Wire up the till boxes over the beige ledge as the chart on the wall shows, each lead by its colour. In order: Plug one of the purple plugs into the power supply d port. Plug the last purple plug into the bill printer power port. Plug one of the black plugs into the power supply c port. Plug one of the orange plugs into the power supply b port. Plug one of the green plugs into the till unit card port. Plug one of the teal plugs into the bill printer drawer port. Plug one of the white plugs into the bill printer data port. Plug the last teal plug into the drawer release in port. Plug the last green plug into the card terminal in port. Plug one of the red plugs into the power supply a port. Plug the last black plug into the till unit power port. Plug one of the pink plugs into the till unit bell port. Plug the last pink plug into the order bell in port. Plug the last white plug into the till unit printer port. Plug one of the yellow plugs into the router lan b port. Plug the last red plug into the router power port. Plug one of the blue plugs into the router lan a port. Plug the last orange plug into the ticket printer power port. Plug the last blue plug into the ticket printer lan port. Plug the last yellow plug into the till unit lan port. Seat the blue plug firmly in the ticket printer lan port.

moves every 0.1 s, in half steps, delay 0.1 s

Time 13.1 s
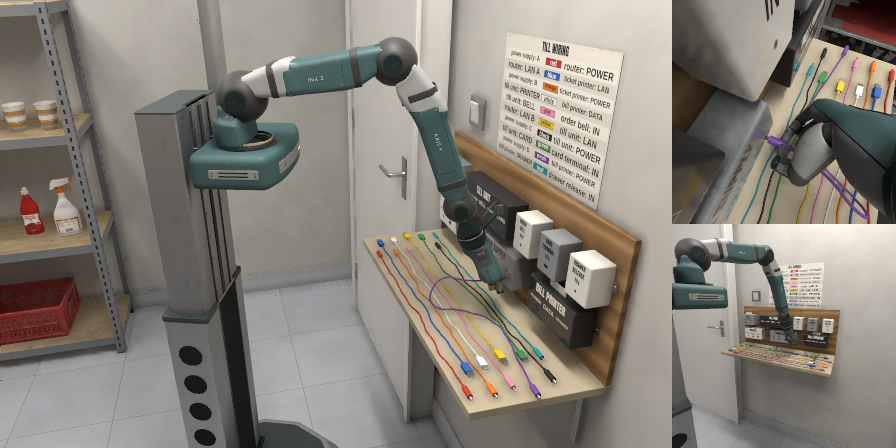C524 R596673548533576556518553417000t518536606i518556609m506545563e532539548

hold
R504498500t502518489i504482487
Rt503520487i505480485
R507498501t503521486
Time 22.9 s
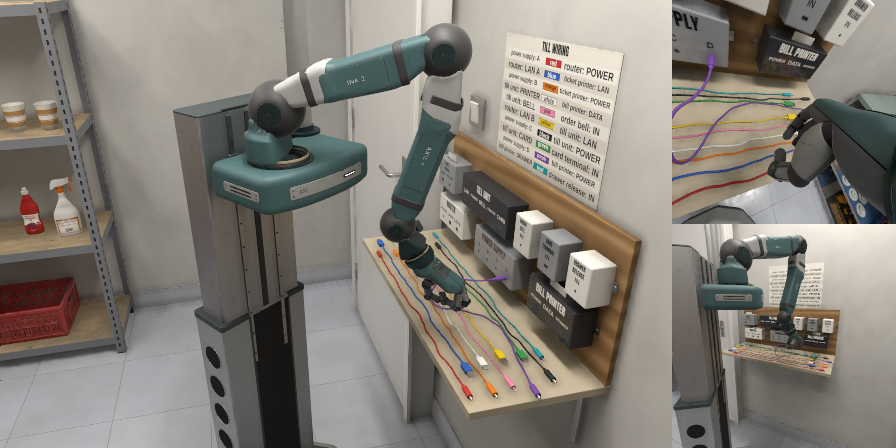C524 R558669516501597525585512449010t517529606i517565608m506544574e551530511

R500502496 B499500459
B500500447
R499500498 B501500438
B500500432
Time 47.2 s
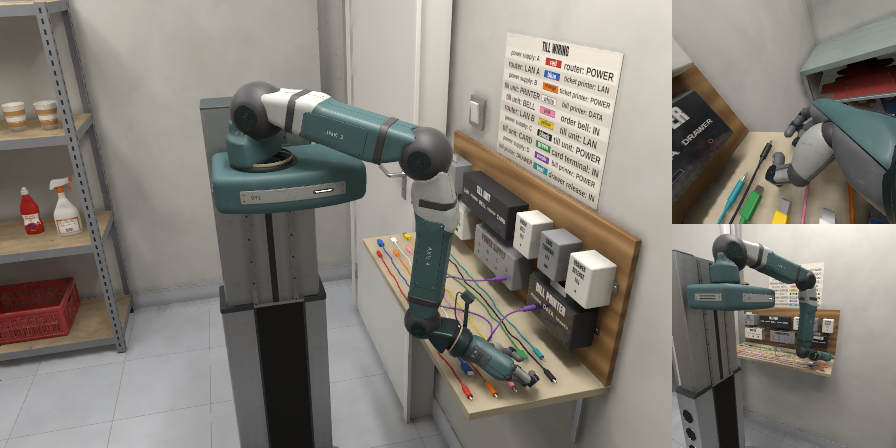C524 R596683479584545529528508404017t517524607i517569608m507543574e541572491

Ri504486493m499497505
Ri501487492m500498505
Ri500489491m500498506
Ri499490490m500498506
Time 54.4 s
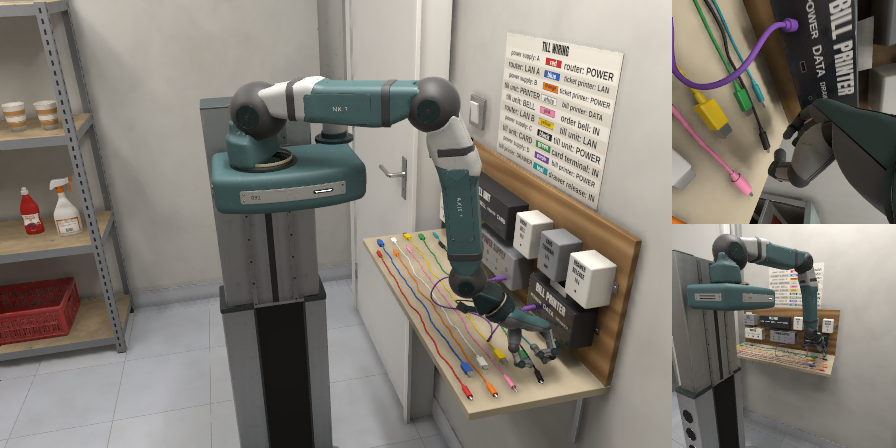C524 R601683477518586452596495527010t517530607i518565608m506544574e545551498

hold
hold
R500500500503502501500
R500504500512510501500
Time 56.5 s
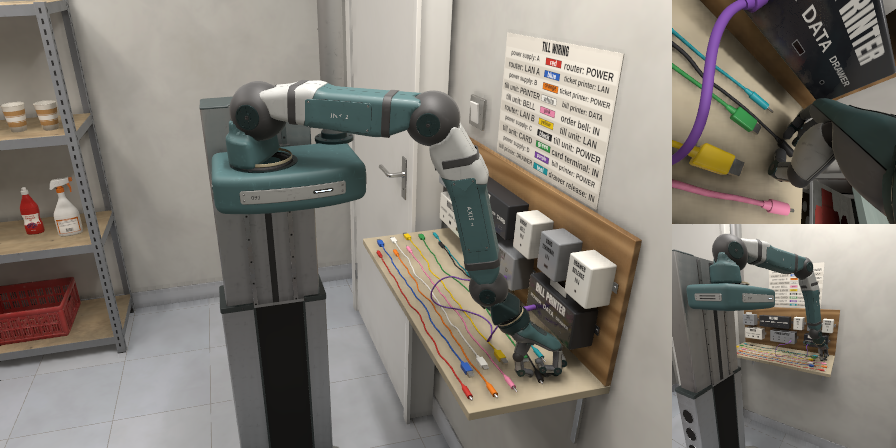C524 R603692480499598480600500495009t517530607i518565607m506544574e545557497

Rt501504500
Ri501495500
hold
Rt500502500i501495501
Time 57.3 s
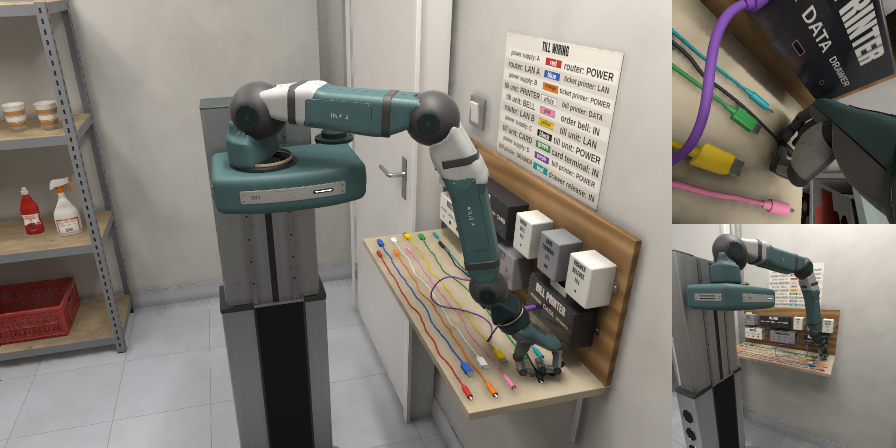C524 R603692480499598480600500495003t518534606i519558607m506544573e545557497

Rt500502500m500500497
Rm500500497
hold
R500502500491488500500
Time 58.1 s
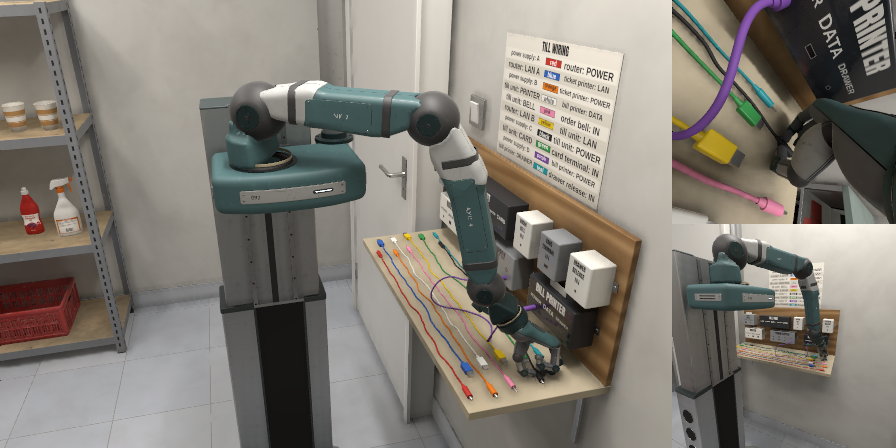C524 R603692480503595470600500509001t518534606i519557608m506544568e545558498

R498502501476476495500
R498502501486486498500
hold
R499502498498498501500
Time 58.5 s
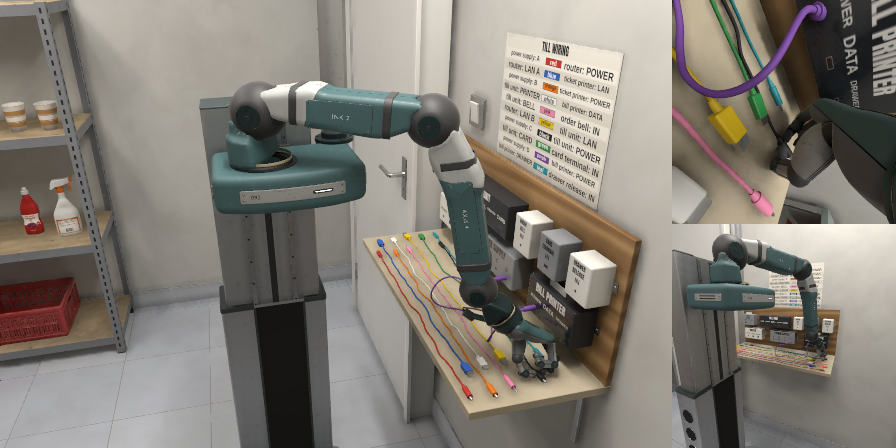C524 R603692480511589457597500525001t518534606i519557608m506544568e545559499

hold
hold
Rt500503499i500497499
Rt501508496i501492496
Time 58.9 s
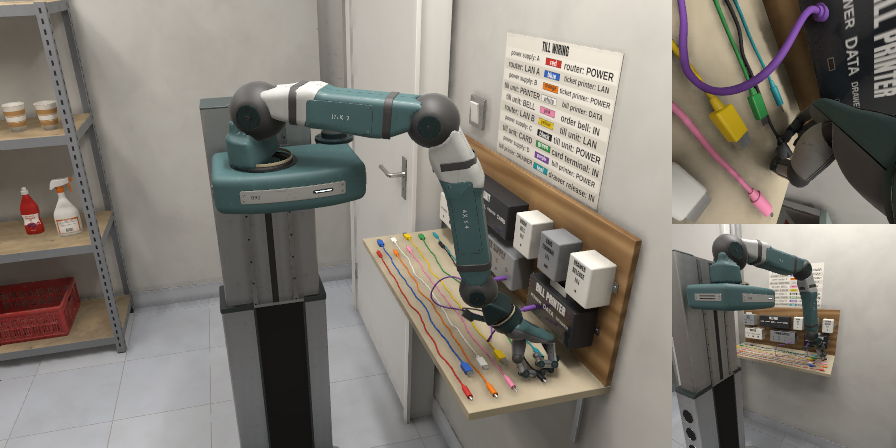C524 R603692480512589456597500526001t518534606i519557607m506544568e545559499

Rt502514493i503488493m500500498
R499498498t502515492i503486491m500500497
R499484498m500500497
R497462499m500500497
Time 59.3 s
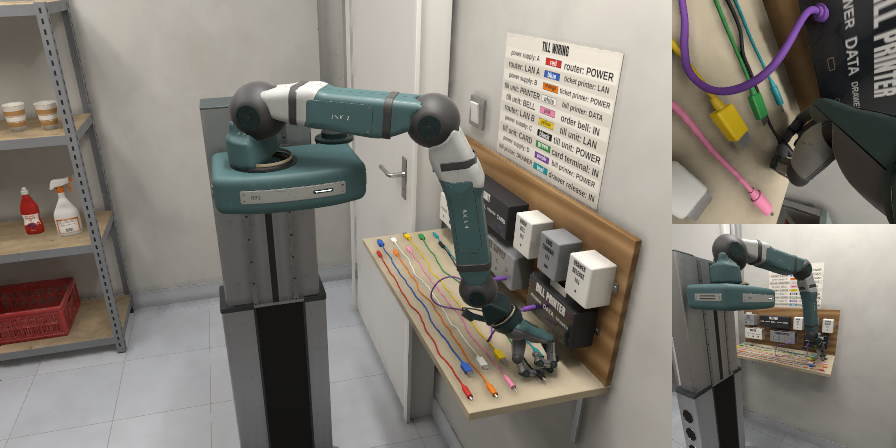C524 R603691480511589456597500526000t518536605i519557607m506544566e545559499

R488436497t501510495i502489494
R475418493498502501500t500506498i501493497m500501498
R465408491499502503500i501492496
R461404491t501508496i502491495m500501499
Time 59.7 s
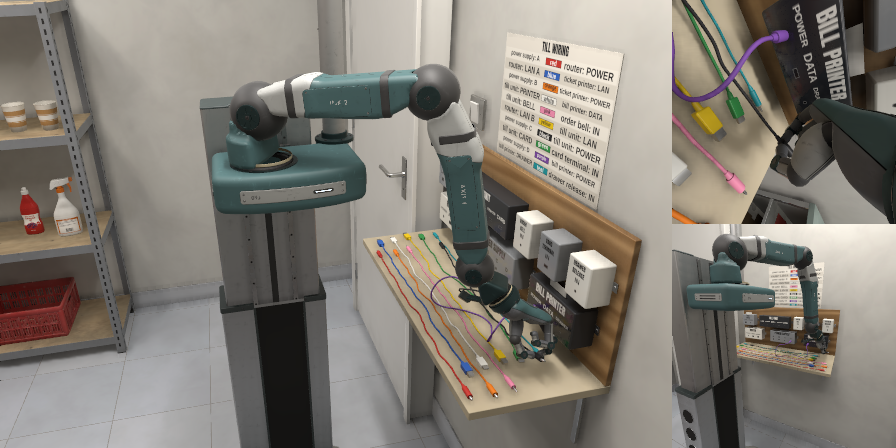C524 R599677479511589456597500525000t518536606i518557608m506544563e545546498

R458402490497502503500t501510495i502489494
R456402489498502505500t501511494i502488493
R455402492498500505500t501513493i503487491
R456406500496498506500t502514492i502485490
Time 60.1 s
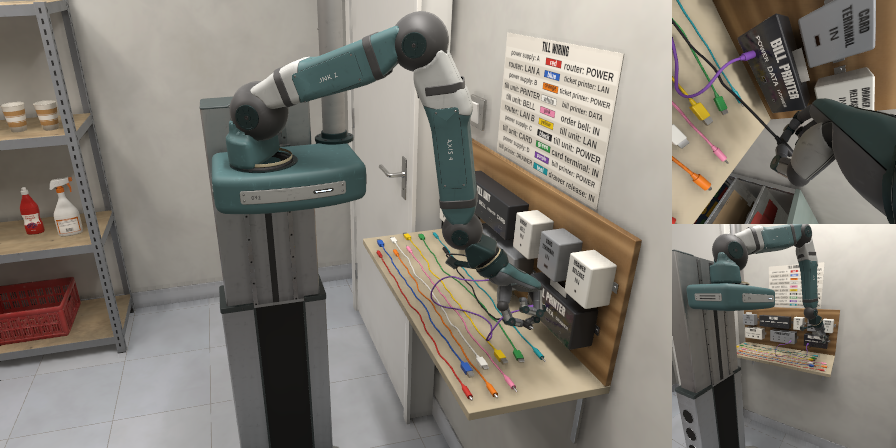C524 R590656477509589454597503524000t518536606i522556608m506545563e538524498

R456414519493490510500
R456424539491480515500
R463446554490474517500
R471468563490470517500
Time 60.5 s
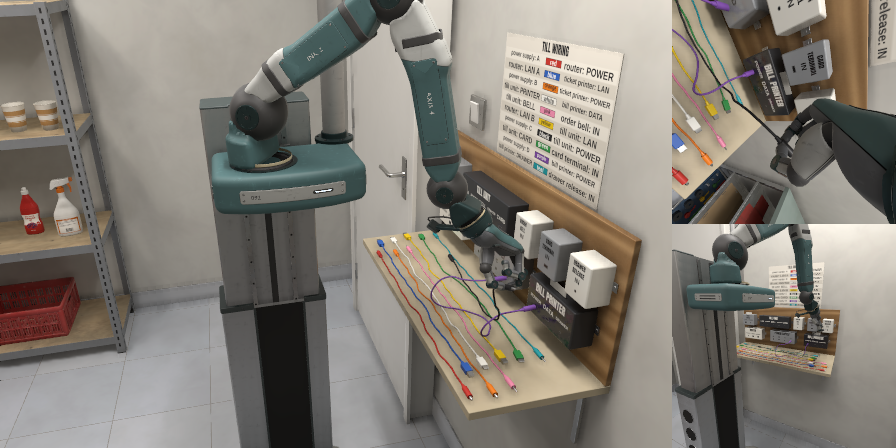C524 R581638483507587451593512534000t518536606i519556608m506545563e528505502

R479486566491468515500
R484494568491468515500
R487498569491466515500t501510495i502489493
R487500569491466515500t500506498i501493496m500500499
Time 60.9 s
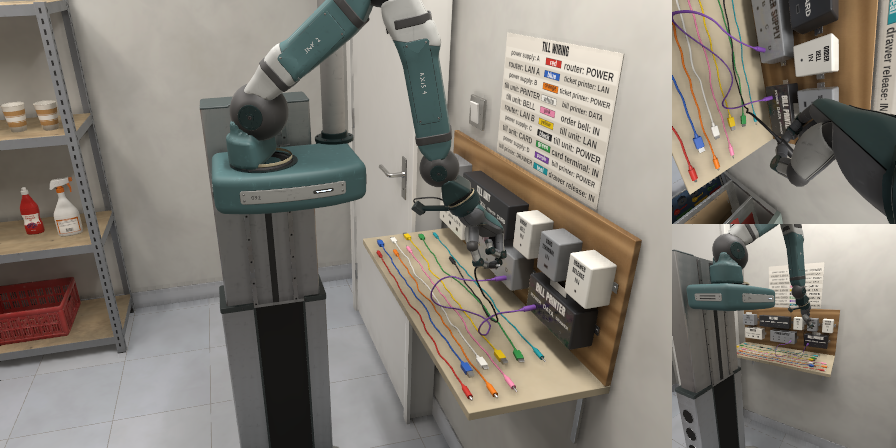C524 R577635497510584446581524554000t518536606i519556608m506545563e524498510

R488500567490466513500t500505498
R488500567492466512500
R488500567492468512500
R486500567491466510500
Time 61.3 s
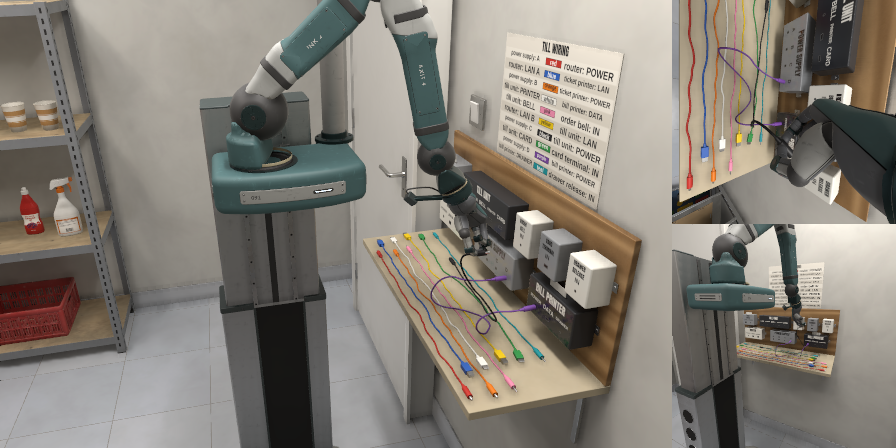C524 R574635512517581444559537571000t518535606i518556608m506545562e523496520

R486500567491466510500
R487500565491466510500
R487500565491466510500
R487500565491466510500
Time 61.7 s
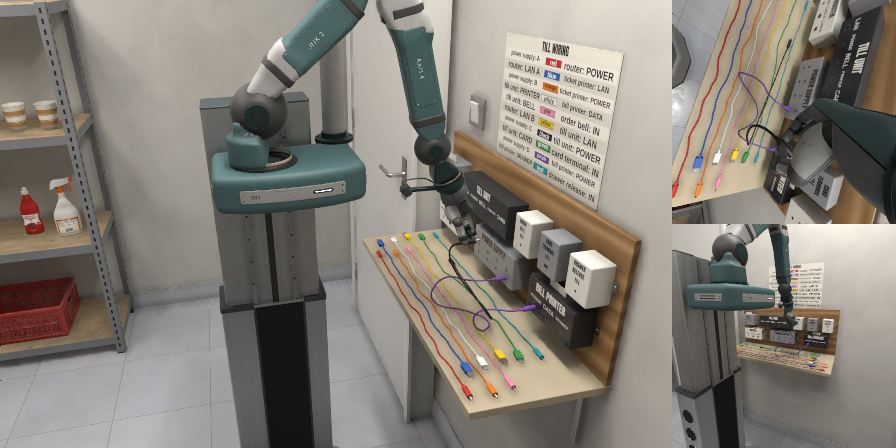C524 R571635525526579444536546581000t518535606i518556608m506545562e522495528

R487502565491466510500
R487504565491466510500
R492510565492466508500
R495518563492466508500
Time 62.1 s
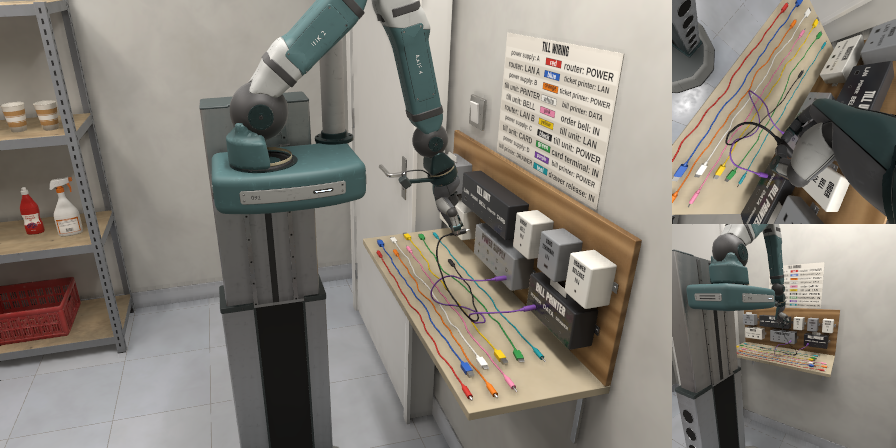C524 R569635537534577446514552584000t518535606i518556608m506545562e522495534

R502536563491466509500
R511552563491468509500
R523572551492474508500t501508497i502492495m500500501
R533586536495482504500t501509496i502490494
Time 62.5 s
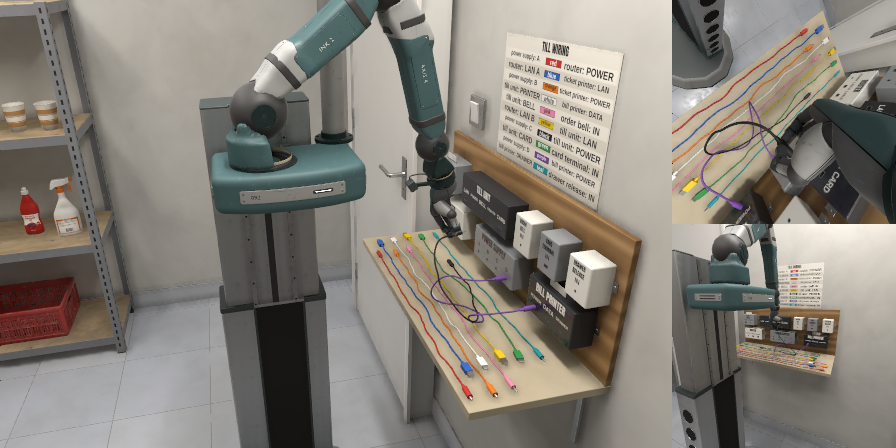C524 R571644550542576450490558581000t518535606i518556608m506545562e526502543

R539594524497490503500t502511495i503489493
R542594516t502512494i503487491
R548586514498498501500t502513493i501486490
R552574514498498501500t503514493i498486490
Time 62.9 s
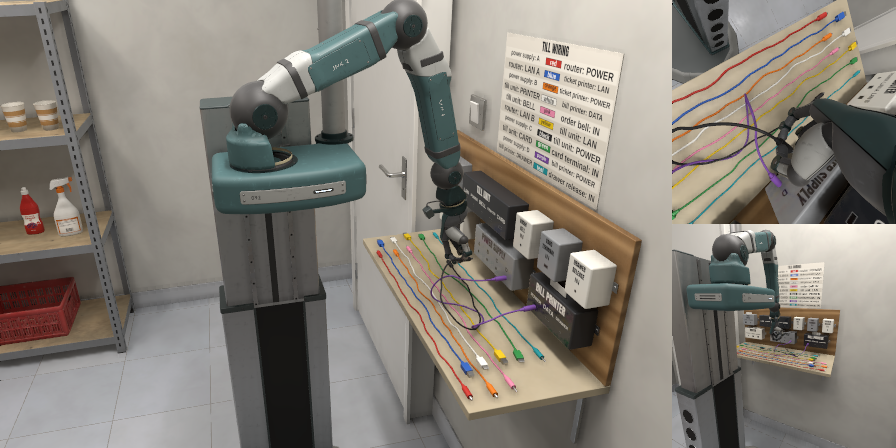C524 R582667555543576451483560578000t518536606i520556608m506545563e539526549

R550546513
R544518511
R525504507t501512494i503487491
R507500501
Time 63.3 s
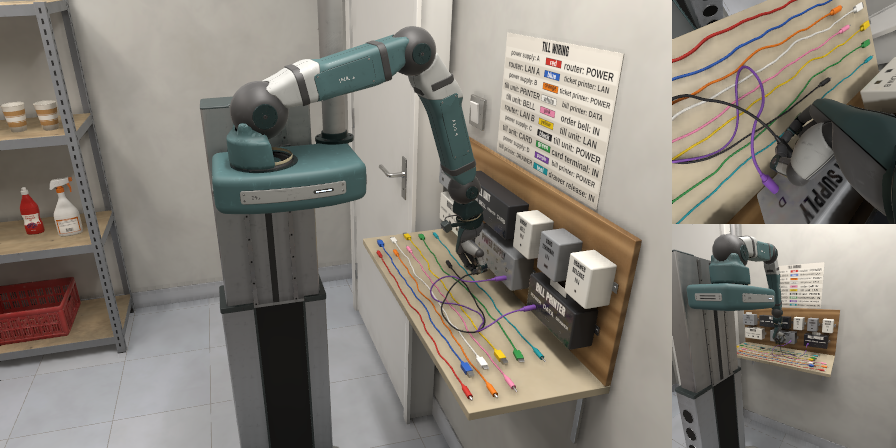C524 R590673557542576451482560578000t519536606i519556608m506545563e541534549

Rt501513493
Ri503486490
hold
hold
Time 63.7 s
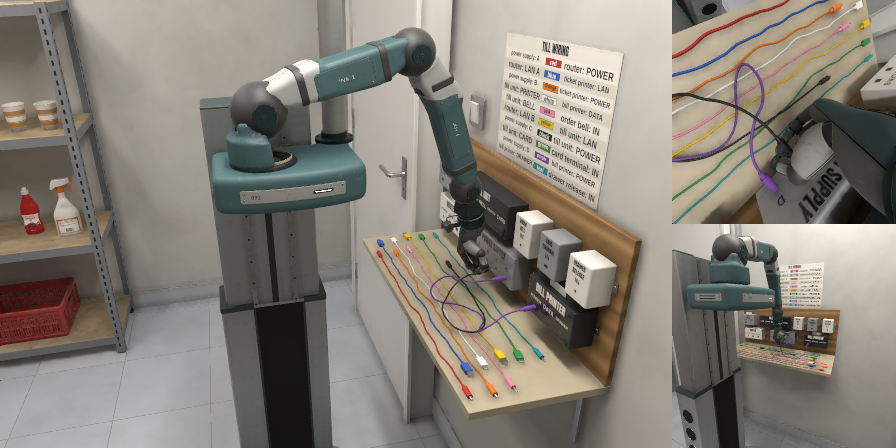C524 R591673557543576451483560578000t519536606i519556608m506545563e542535549

hold
R508500503500502504500
R516500506498504510500
R515500504
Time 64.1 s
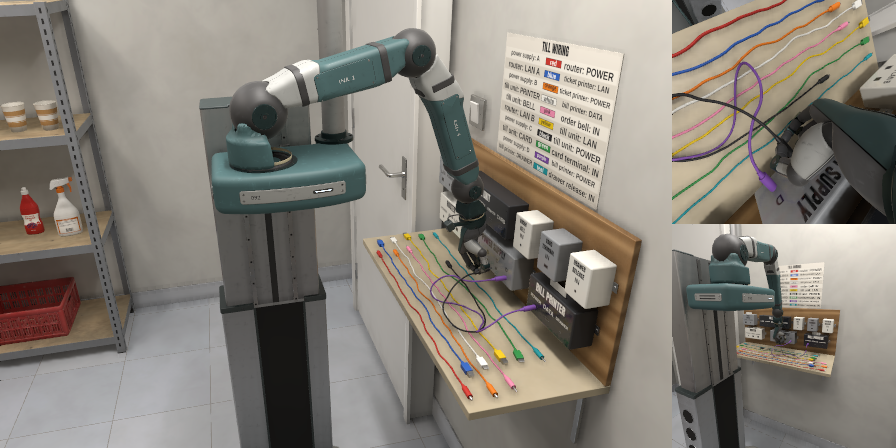C524 R592673557540577450482560578000t518536606i519556608m506545563e542535549

R512500503500502504500
R508500503
R507498501
R504500500
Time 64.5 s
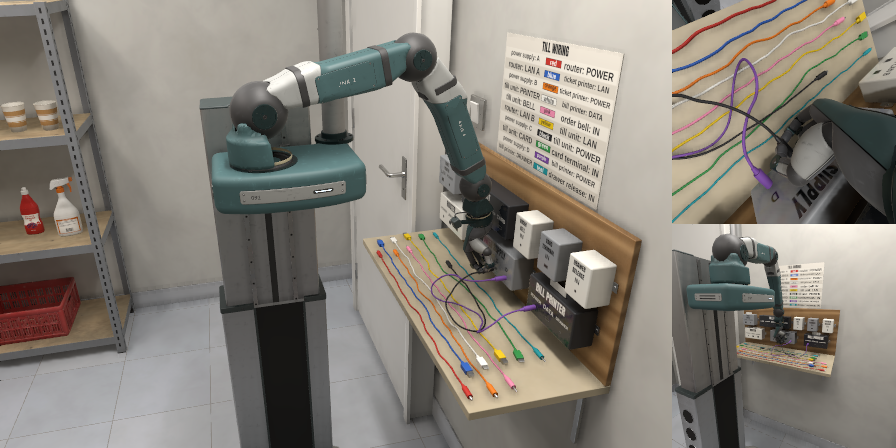C524 R594673558537578449481560578000t518536606i519556608m506545563e542537549

R503500501
R503498501501498497500
R503496503502496495500
R503496503501496493500
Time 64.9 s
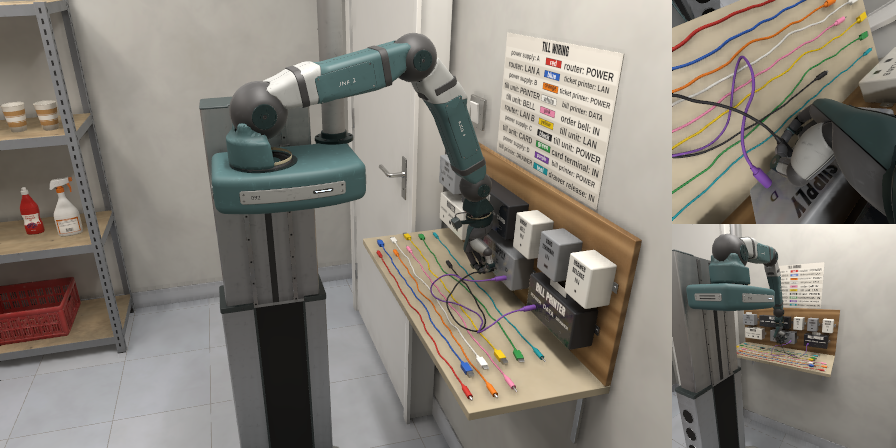C524 R594673558539577450481560578000t519536606i519556608m506545563e542538549

R503496503502496495500
hold
hold
hold
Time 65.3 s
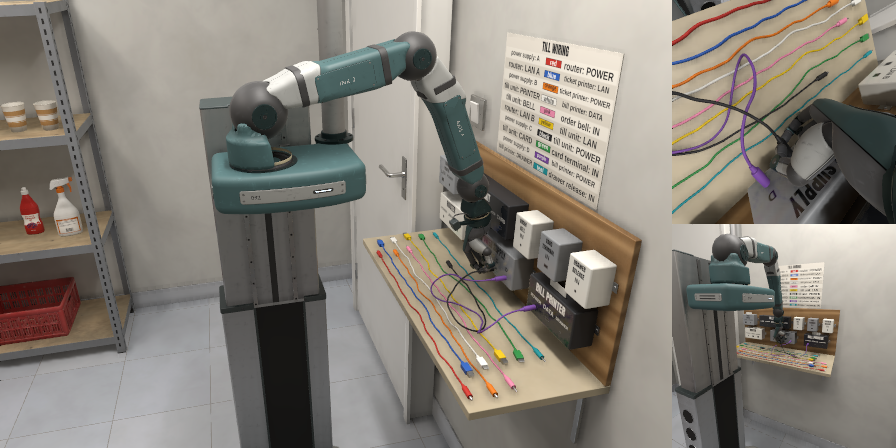C524 R595673558542576451481560578000t519536606i519556608m506545563e542537550

hold
R505496502
Rt502518490i504482485
R508496503t502519489i504481484
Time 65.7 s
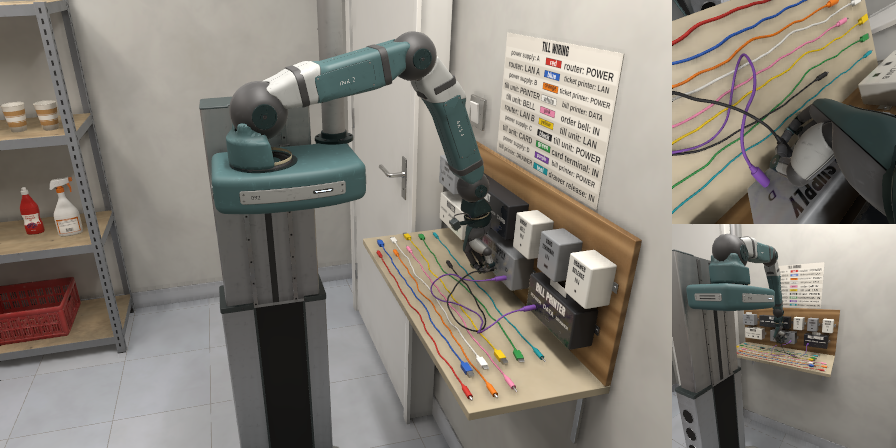C524 R595673558542576451481560578000t519536606i519556608m506545563e542537550

R512496503
R514496502501500497500
R515496504
R515496504
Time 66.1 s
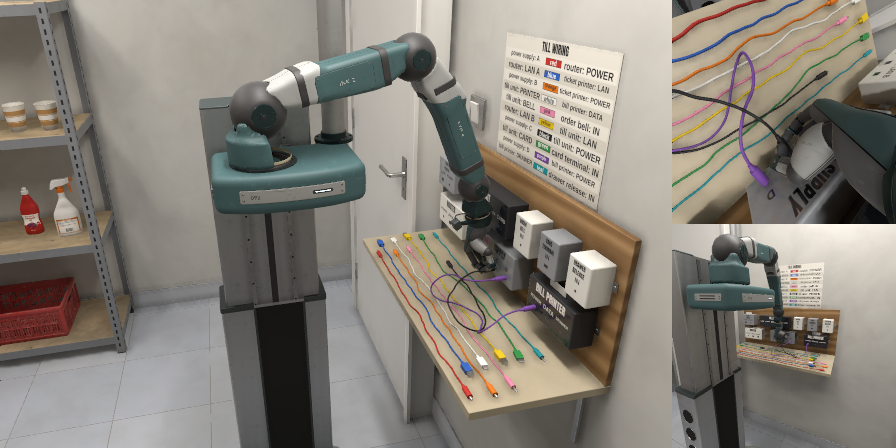C524 R595673558542576451481560578000t519536606i519556608m506545563e542537549

R518494505
R519494504
R522494505
R524494505t501520488i504481487
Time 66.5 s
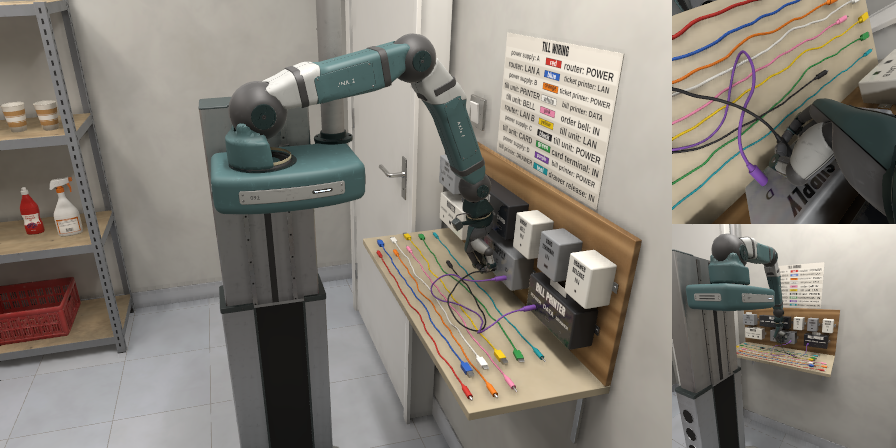C524 R596673558542576451481560577000t520536606i519557608m506545563e542538550

R525494507
R527494506
R524496505
hold
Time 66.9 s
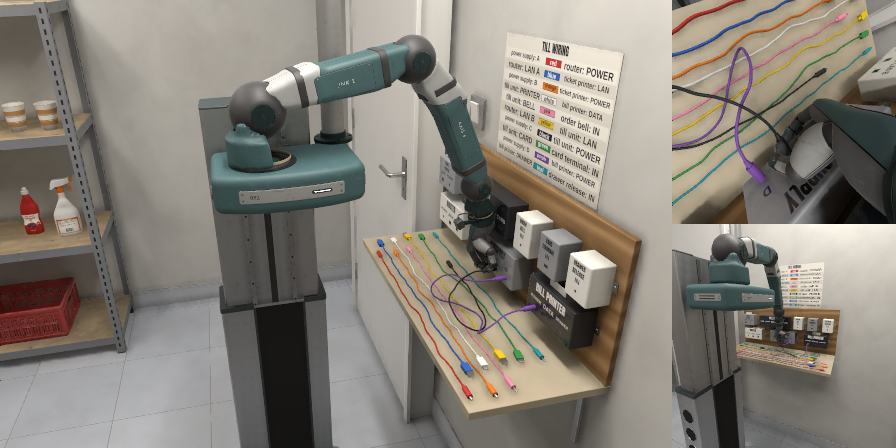C524 R597673559542576451481560577000t521537605i519557608m506545563e542539549

hold
R514496502
R507498501
R500498500500500500500
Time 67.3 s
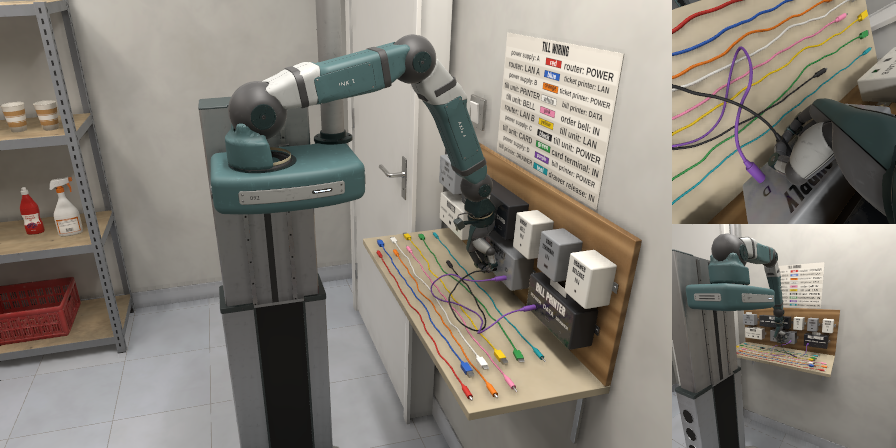C524 R597673559542576451481560577000t521537606i519557608m506545563e542539549

R495498498
R495500498
hold
Rt501518488i504482487
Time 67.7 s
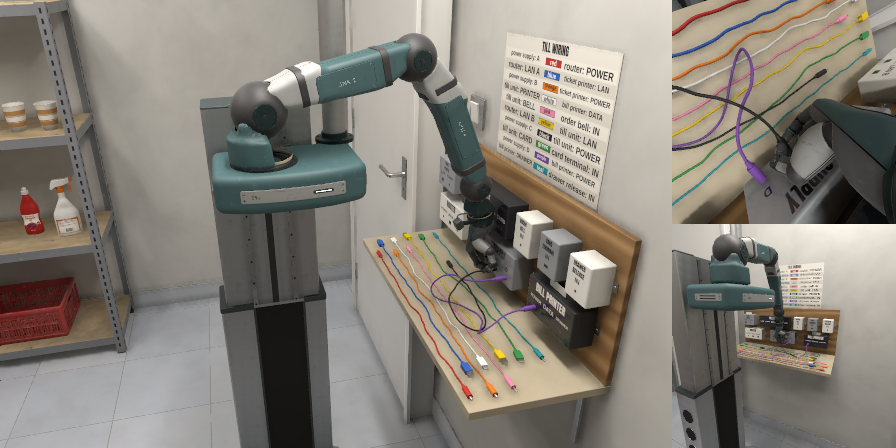C524 R597673559542576451481560577000t519537606i518557608m506545563e542538549

hold
Rt501515491i503485490
Rt500505497i501494497
Rt500499500i500501500
Rt500497501i499503500
Rt500495501i499505500
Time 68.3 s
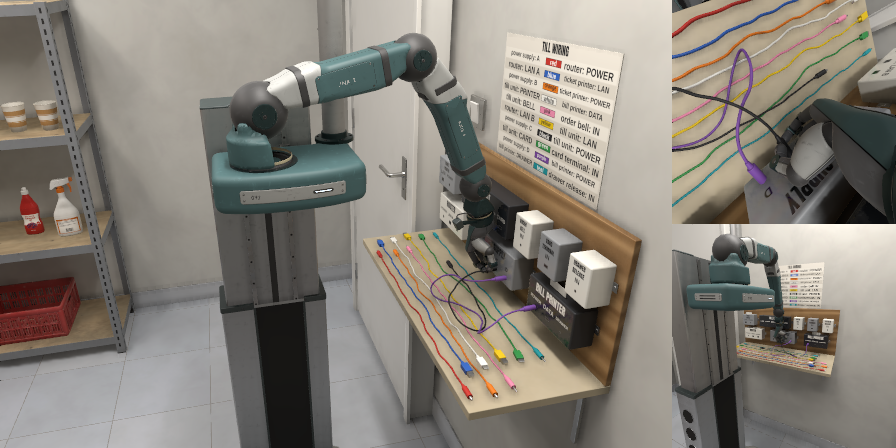C524 R596673559542576451481560577001t519535606i518558609m506545563e542538549

Rt499493500i499508499m500499505
Rt499493500i500506499m500499506
Rt499498500i500502500m500500506
Rm500500506
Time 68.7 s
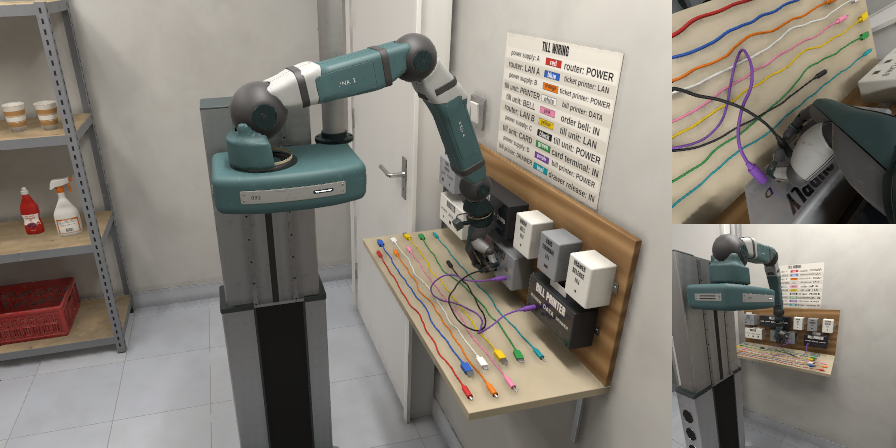C524 R596673558542576451481560577012t518528607i518565608m506544568e542538549

Ri500499500m500500505
R498496501m500499504
R487488506500498500500
R475476509m500500501
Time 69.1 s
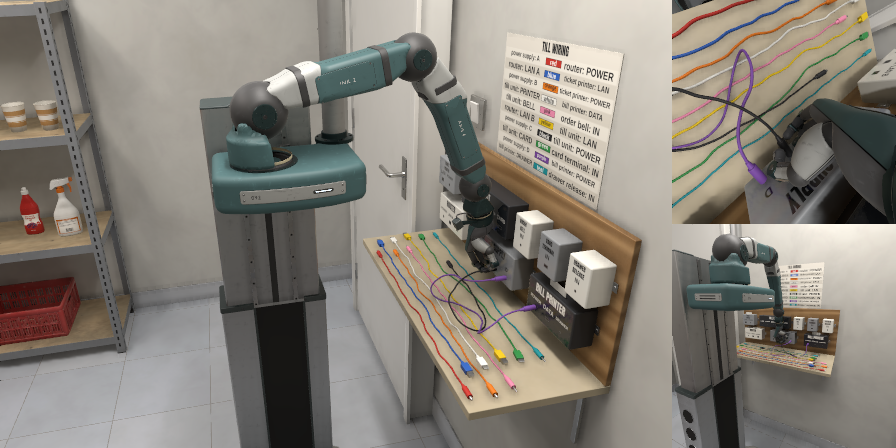C524 R596673559542576451481560577010t518529607i518565608m506543574e542537549

R472456501500498500500
R478444486500502500500
R488450453500508500500
R495464424499516503500
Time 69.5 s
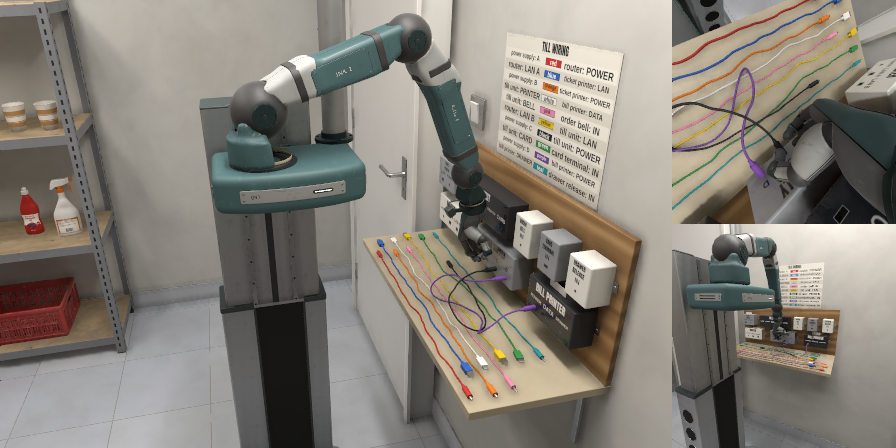C524 R591663557542576451481560578010t518529607i518565608m506543574e539528549

R499474409499520503500
R501480408500520500500
R498482411500518500500
R497484420500518500500
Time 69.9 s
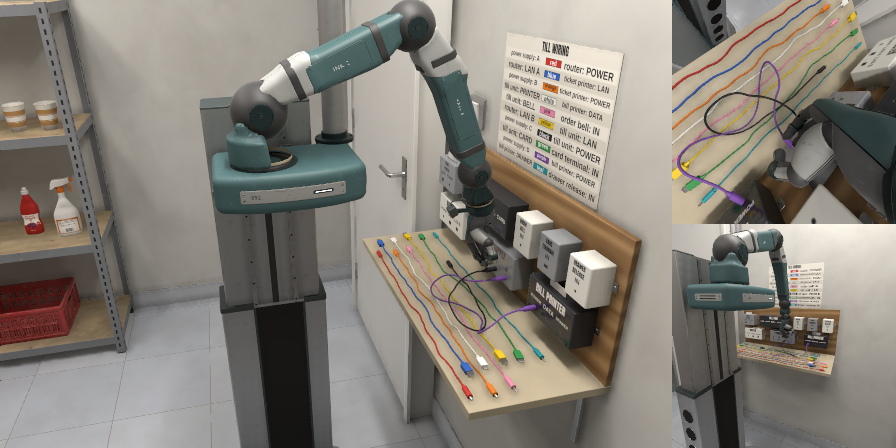C524 R590658538535576446492560579010t518529607i518564608m506543574e539521539

R498490451
R500496480
hold
hold
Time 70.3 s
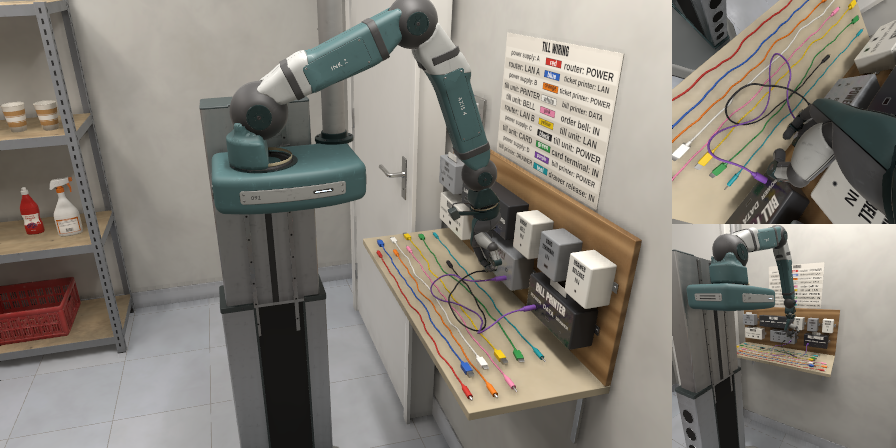C524 R590656530531576444497560580010t518529607i518565608m506543574e539518532

hold
hold
hold
R499500498
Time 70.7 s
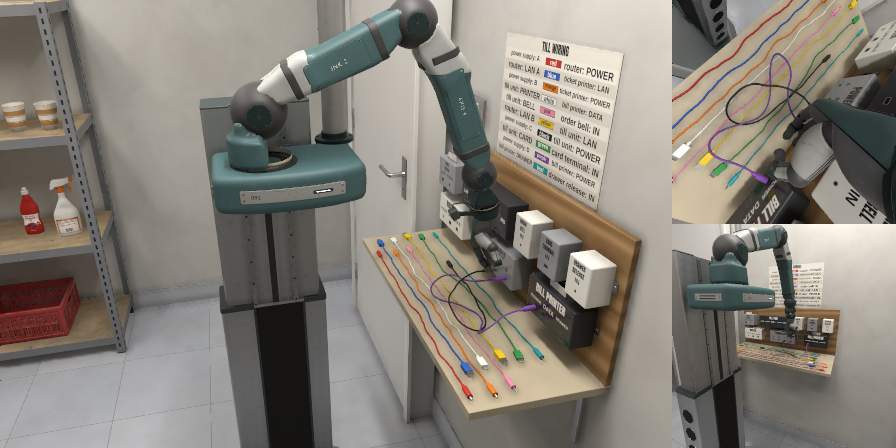C524 R590656530531576444497560580010t518529607i518565608m506543574e539519532

hold
hold
hold
hold
B496500500
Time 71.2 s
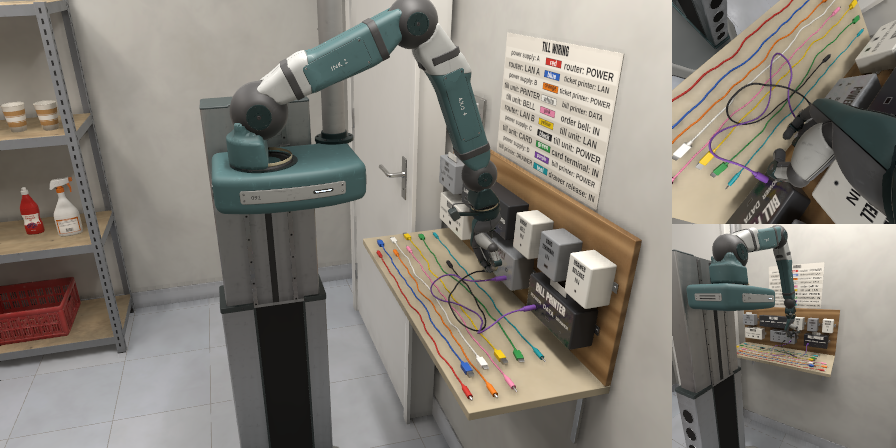C524 R590656529531576443496560580010t518529607i518565608m506543574e539519532

B483500500
B468500500
B458500500
R499498507 B459500500
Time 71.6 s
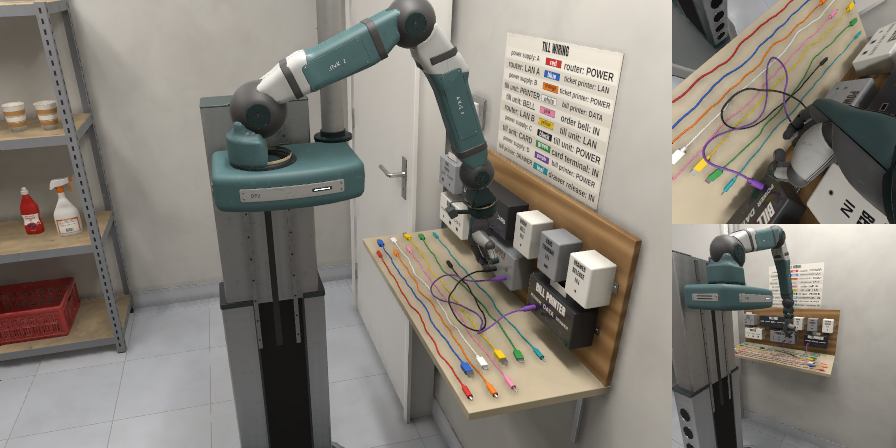C524 R589656535531577444497560580010t518529607i518564608m506543574e538519539

B469500500
B485500500
hold
hold
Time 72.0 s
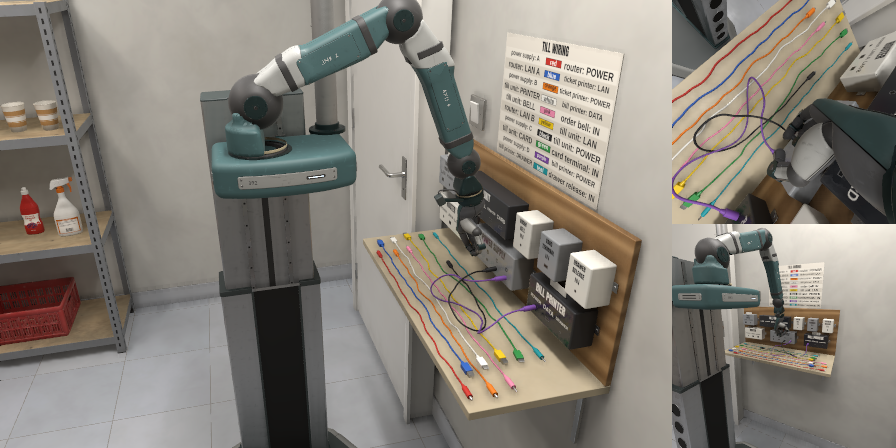C524 R586656550531576443497561579010t518529607i518565608m506543574e535519552

hold
hold
hold
hold
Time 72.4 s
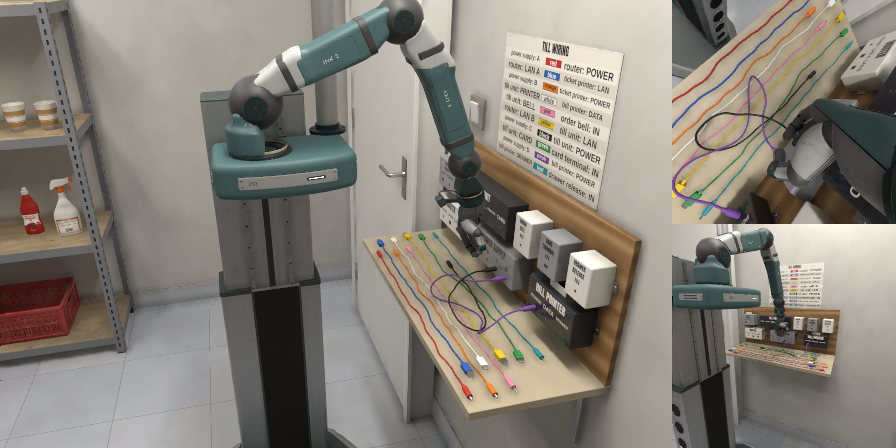C524 R586656549531576443497560580010t518529607i518565608m506543574e535519551

hold
hold
hold
R497508473502512495500
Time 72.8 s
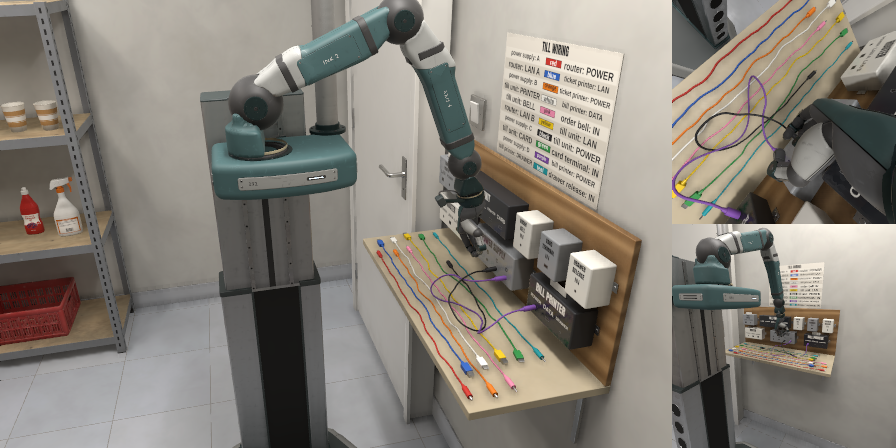C524 R586656549531576443497560580010t518529607i518565608m506543574e535519551

R494516446503524488500
R492520432506530484500
R491516430505532482500
R492514432505532482500
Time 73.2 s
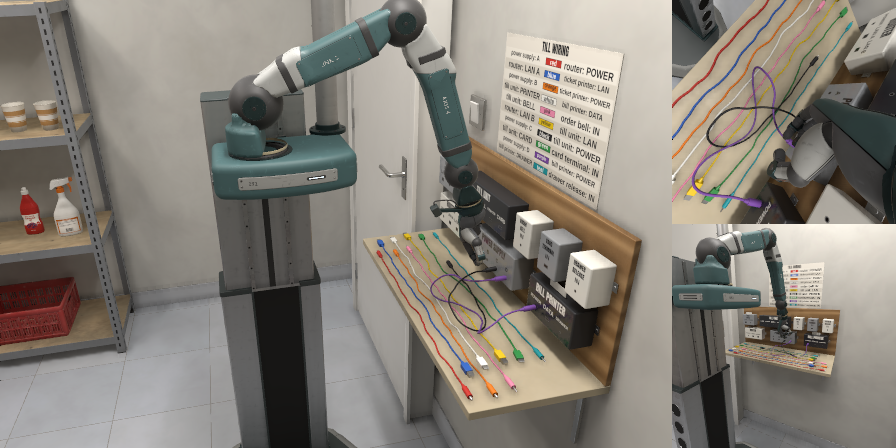C524 R585659538527576441516557580010t518529607i518565608m506543574e536520543

R490512432505530482500
R492508432505530482500
R492504432505530482500
R492502432504530481500
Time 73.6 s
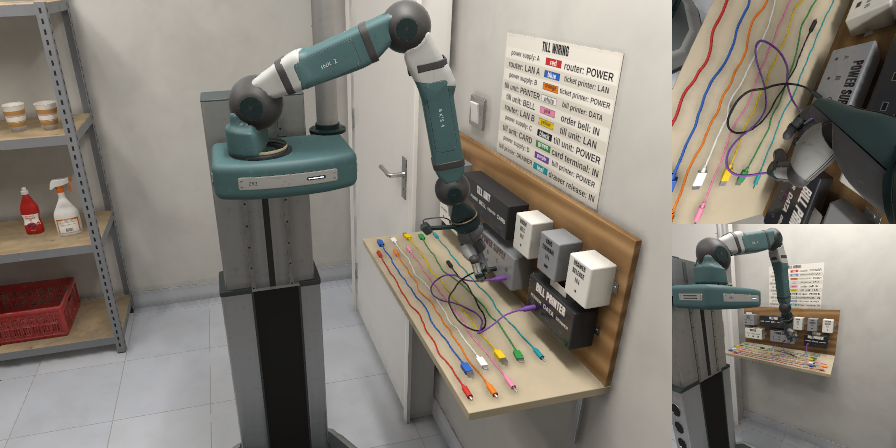C524 R583662523523575438542550576010t518529607i518565608m506543574e537522534

R491502434504530481500
R491502434506530480500
R491502434506530480500
R491504434504530481500
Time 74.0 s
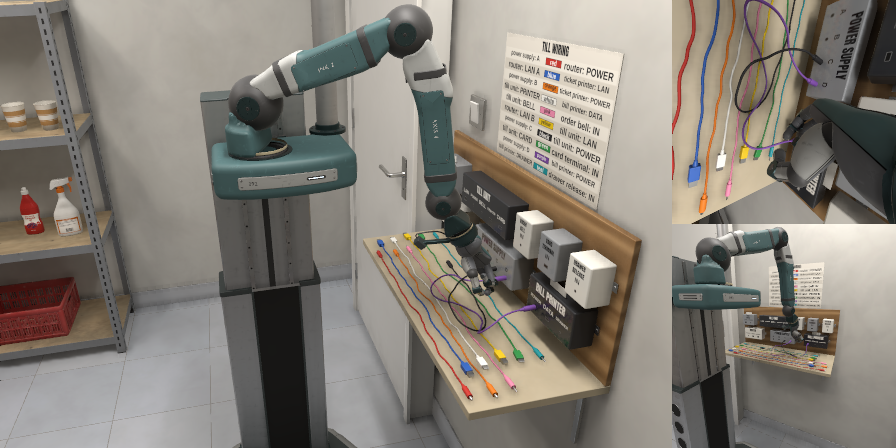C524 R581662509519575436565539566010t518529607i518565608m506543574e536524525

R492506432504530481500
R492512432504530479500
R489518431504530479500
R488526429504528479500
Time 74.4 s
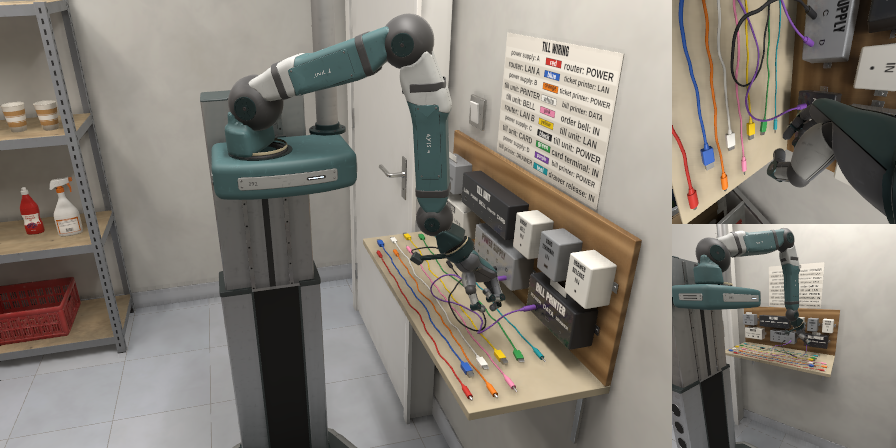C524 R579664497517575436581527552010t518529607i518565608m506543574e536527518

R490534428504528479500
R489548426503528477500
R489560426503528477500
R491562434503524481500
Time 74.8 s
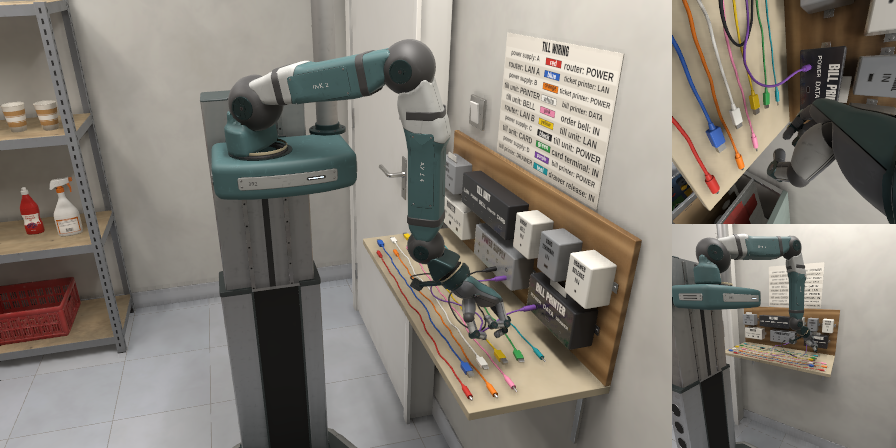C524 R577671481515574435593511534010t518529607i518565608m506543574e535538507

R492552447502518484500
R493530470500510491500
R496510491
hold
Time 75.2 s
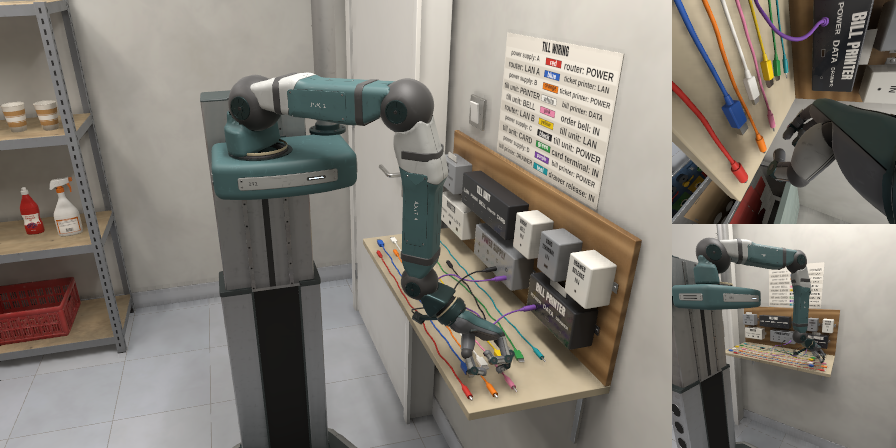C524 R576682470514574434598500521010t518529607i518565608m506543574e533552500

R500500500500500500500
R500502500
R501518497
R501532497
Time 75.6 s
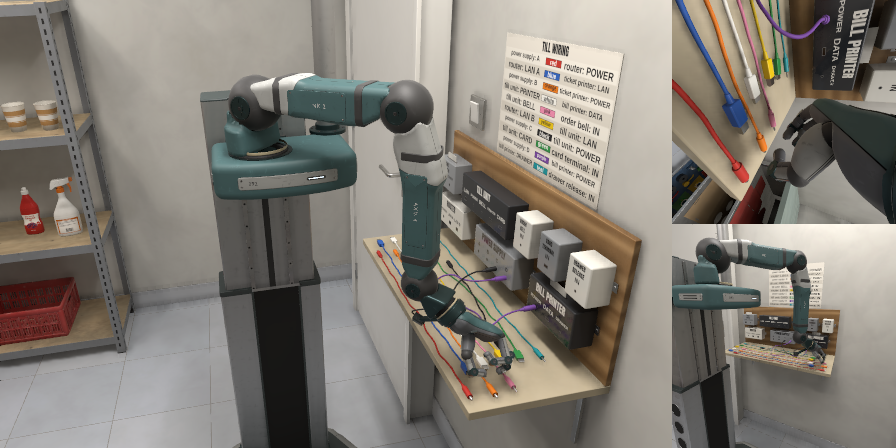C524 R576683470514574434598500521010t518529607i518565608m506543574e533554500

R499534498
R500528500499500498500
R500522500
R500518500
